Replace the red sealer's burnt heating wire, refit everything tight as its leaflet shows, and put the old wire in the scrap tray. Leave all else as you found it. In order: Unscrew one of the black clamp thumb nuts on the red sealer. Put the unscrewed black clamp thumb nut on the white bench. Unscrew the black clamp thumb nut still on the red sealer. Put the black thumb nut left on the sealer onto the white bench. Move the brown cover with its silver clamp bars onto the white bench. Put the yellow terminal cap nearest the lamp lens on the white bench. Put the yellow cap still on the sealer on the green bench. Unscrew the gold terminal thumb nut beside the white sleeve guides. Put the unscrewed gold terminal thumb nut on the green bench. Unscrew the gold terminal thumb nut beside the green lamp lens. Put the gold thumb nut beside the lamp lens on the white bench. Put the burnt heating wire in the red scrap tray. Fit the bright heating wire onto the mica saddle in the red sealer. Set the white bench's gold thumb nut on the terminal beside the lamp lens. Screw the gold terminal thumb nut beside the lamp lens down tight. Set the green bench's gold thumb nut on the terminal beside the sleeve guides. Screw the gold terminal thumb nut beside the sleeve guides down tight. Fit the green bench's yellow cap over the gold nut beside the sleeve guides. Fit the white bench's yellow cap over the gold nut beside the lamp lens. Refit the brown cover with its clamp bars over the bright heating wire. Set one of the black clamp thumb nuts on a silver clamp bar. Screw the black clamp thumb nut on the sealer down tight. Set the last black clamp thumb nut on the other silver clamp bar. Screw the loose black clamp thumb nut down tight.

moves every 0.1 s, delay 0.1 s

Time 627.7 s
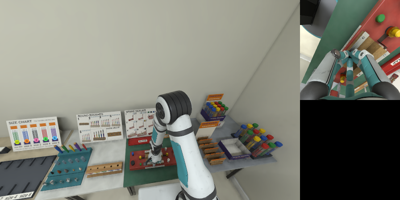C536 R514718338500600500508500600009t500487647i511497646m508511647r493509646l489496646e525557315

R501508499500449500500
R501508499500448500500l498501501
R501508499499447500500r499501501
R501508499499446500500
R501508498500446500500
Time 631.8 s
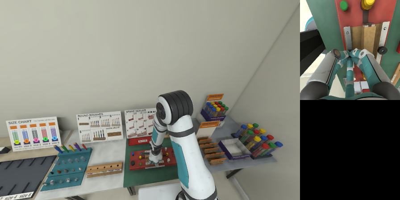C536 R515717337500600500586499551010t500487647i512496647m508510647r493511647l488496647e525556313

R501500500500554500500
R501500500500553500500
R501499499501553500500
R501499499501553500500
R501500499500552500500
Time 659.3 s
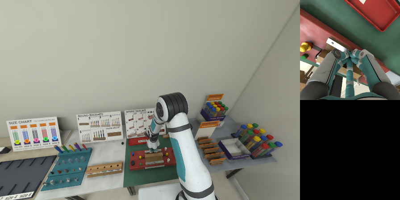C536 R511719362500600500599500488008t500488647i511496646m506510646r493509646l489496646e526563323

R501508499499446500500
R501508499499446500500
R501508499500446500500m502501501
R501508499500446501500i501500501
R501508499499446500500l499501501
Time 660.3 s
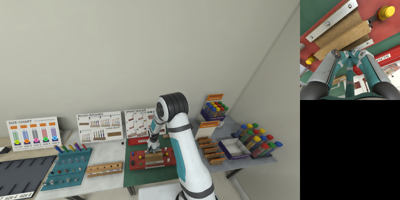C536 R511718361500600501471499596007t500488647i511496646m506509646r493509646l489496646e526563322

R501508500499446500500i502500501
R501508500500446500500r500500501
R501508499500446500500m502501501l498502501
R501508499500446500500
R501508499500446500500
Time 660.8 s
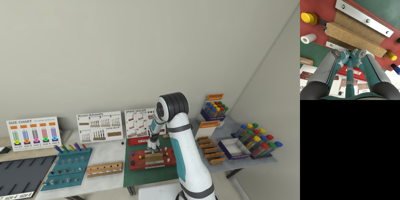C536 R511718362500600500404500528008t500488647i512496646m507509646r493510646l489496646e526563322

R501508499500446500500
R501508499500446500500m501501501
R501508499500446500500m500501501l497502502
R501508499500446500500i501500502
R501508499500446500500
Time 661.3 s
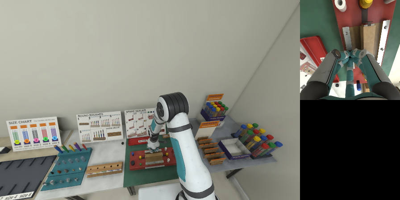C536 R511718361500600500424500435008t500488647i512496646m507509646r493509646l489496646e526563322

R501508499500446500500
R501509499500446500500i501500501l496502501
R501509499500459500500
R501509499500481500500
R501509499500495500500i501499501m501501500
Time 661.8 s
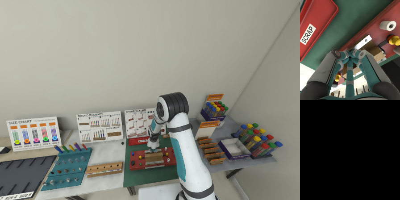C536 R511718362500600500505500400008t500488647i511497647m507510647r493510647l489497647e526563322

hold
hold
R501505499m501500500
R501499499m500499500l497501502
R501497499500514500500m500499500l499500501
R501497499500535500500l501499500
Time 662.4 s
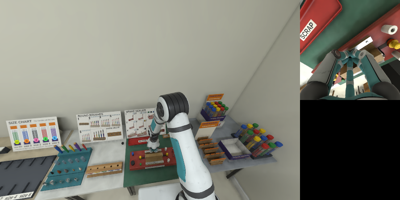C536 R512718361500600500509500400009t500488647i512496647m508511647r493510647l487497647e526563321

R501497499500548500500i499500499r501499499
R501498499500552500500l502500499
R501499499500553500500
R501500499500554500500
R501500499500554500500
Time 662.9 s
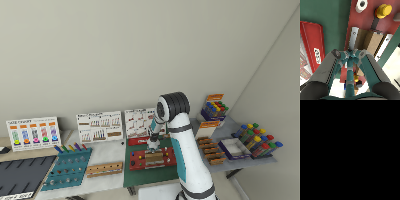C536 R512717361500600500433500426009t500488647i512496647m508510647r493510647l487496648e527562321

R501500499500553500500
R501499499500553500500
R501499499500553500500
R501499499500553500500
R501500499500553500500
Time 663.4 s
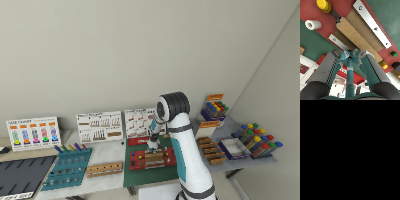C536 R512717361500600500401500516009t500488647i512496647m508510647r493510647l488496647e527562321

R501500500500553500500
R501500500500554500500
R501499499500554500500
R501499499500553500500
R501499499500553500500
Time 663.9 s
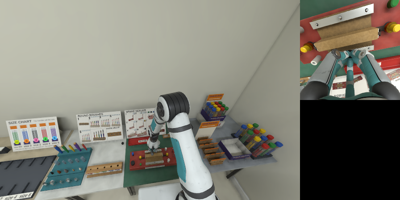C536 R512717361500600500459500591009t500488647i512496647m508510647r493510647l488496647e527562321

R501499499500553500500
R501499499500553500500
R501499499501553500500
R501500500501554500500
R501500499500554500500
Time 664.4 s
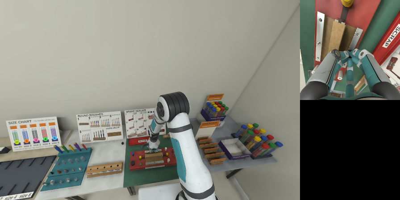C536 R512717361500600500554500584009t500488647i512496647m508510647r493510647l488496647e527562321

R501499499500553500500
R501499499500553500500
R501499499500553500500
R501499500501553500500
R501501500501547500500
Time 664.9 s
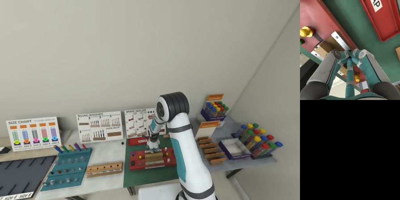C536 R512717361501600500600499501009t500488647i512496647m508510647r493510647l488496647e527562321

R501506499500527500500
R501509499500502500500
R501507499500475500500
R501507499500455500500l502501499
R501506499500447500500
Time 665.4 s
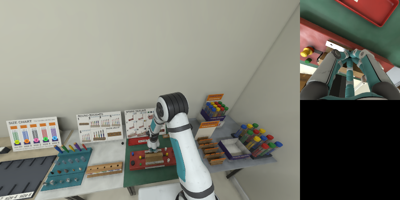C536 R511718361501600500596499473009t500488647i512497646m508510647r493509646l487495648e526563322

R501506499500445501500l502501498
R501506499499445500500r500501501
R501506499499445500500i500499501l503502498
R501506498500445500500r501502501l503502499
R501506498500445500500l502501499
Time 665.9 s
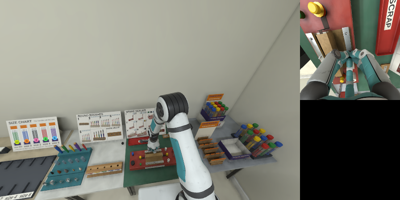C536 R511718361500600500576500565008t500488647i511496646m508510647r492509646l487495647e526563322

R501506499499446500500
R501506499499446500500l503502499
R501506499500445500500
R502506499500445500500r502503502
R502506499500445500500i500499502l504502498
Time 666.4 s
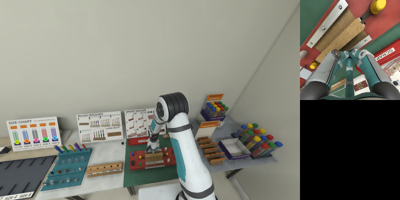C536 R511718361500600500487500599008t500488647i511496646m508510647r492509646l487495648e526563322

R501506499500445500500
R501507499500446500500r501504502l502502499
R501507499500446499500l502501499
R501507500500445499500i501499501
R501507500500445500500r502505501
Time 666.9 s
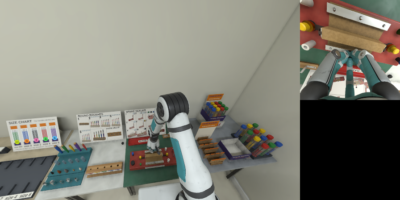C536 R511718361500600500410500544008t500488647i511496647m508510647r493508647l487495648e526563322

R501507500500445500500
R501507500500445500500
R501507499500445500500r501505501l501501499
R501507499500446500500
R501507499500446501500r501505502
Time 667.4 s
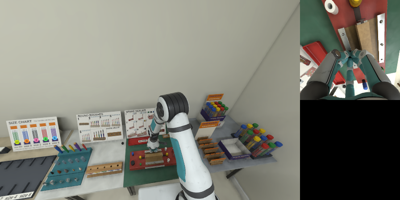C536 R511718361500600499414500448008t500488647i512497646m508511647r493509646l487496647e526563322

R500507499500445501500
R500507499501445501500r501505502
R500507499500447500500
R501507499500463500500
R501507499500484501500i501497502
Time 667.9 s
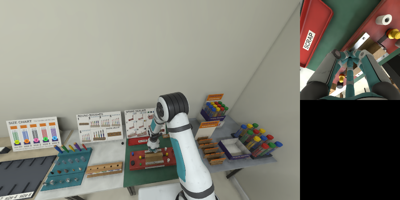C536 R511718361501600500495500400009t500488647i512497646m508511647r493510646l487496647e526563322

R501507499500496501500
hold
hold
R500503498r500504502
R500498498500501500500i501496501
R501496499500517500500i501496501
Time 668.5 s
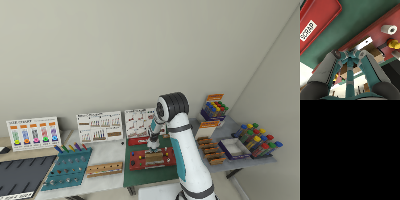C536 R511718361500600500509500400009t500488647i511497647m508511647r494511647l487496647e526563322

R501497499500538500500i500498500r500500501
R501498499500550501500i499501500r500497499
R501499499500552501500i499501499
R501499499500553500500r500497498
R501500499500553500500
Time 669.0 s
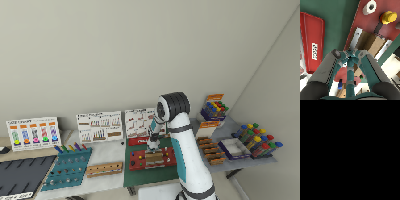C536 R511717361500600500445500416010t500488647i512496647m508510647r493511648l487496647e527562321

R501500499500553500500
R501500499500554500500
R501499499500554500500
R501499499500553500500
R501499500500553500500
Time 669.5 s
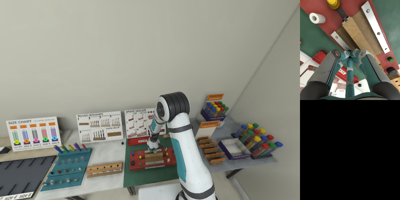C536 R512717361500600500400500500009t500488647i512496647m508510647r493510647l487496647e527562321

R501500500500553500500
R501500499500553500500
R501499499500553500500
R501499499500553500500
R501499499500554500500
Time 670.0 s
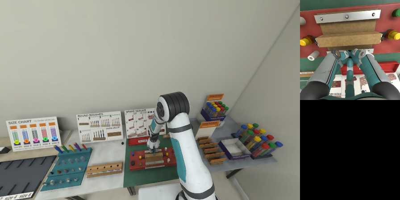C536 R512717361500600500445500584009t500488647i512496647m508510647r493510647l487496647e527562321

R501499499500554500500
R501499500501553500500
R501499500501553500500
R501500499500553501500
R501500499500553501500
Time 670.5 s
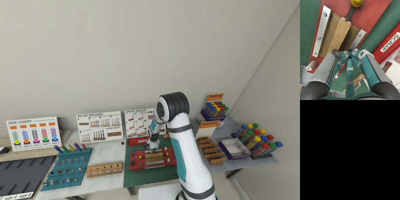C536 R512717361501600500540499592009t500488647i512496647m508510647r493510647l487496647e527562320

R501499499500553500500
R501499499500553500500
R501499499500554500500
R501499499500554500500
R501499499500553500500
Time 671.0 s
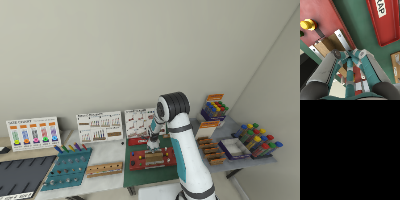C536 R512717361500600500599500516009t500488647i512496647m508510647r493510647l487496647e527562321

R501502499500543500500
R501507499500522500500
R501508500501496500500
R501507499500470500500
R500507499500453500500l502501499
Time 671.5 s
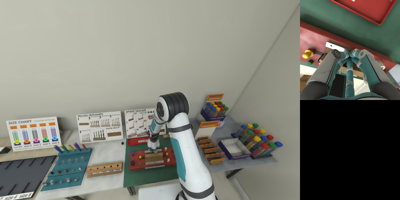C536 R512718361500600500593500463008t500488647i511496646m507510646r492510646l487496647e526563322

R500506499500446500500
R501506499500445500500
R501506499499445500500i500501501r502500501l503501499
R501506499499445501500i501501501m501500501
R501506499499445501500
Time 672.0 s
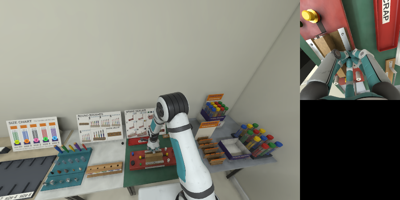C536 R511718361501600501585499552008t500488647i511496646m507510646r492509646l487496647e526563322

R501507499500445500500r502501501
R500507499500446500500l502501499
R500507499499446500500l501501499
R501507499499445500500
R501507498499445500500r502502501
